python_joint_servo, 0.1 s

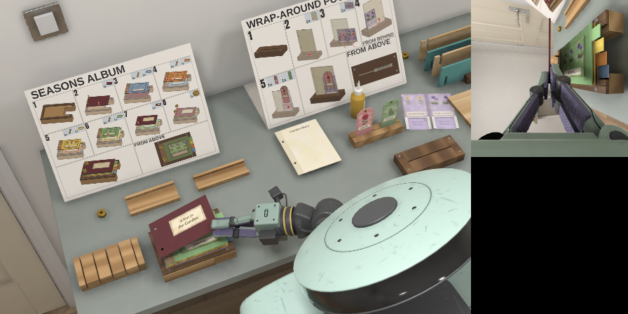R joints 101 42 -89 143 -90 57 56, 612 89 115, 50 84 -22, -1 -25 -97, 2. Torso joints 617. Base. Camera -224 288 1337, 62 -19 -76, -39 -92 -9
arm.servo_j([1.757, 0.727, -1.553, 2.498, -1.563, 0.988, 0.982])
arm.gripper.move(0.002)
torso.move(0.617)
base.move(0.000, 0.000, 0.000)

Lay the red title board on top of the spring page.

arm.servo_j([1.878, 0.671, -1.654, 2.463, -1.488, 0.992, 0.859])
arm.gripper.move(0.000)
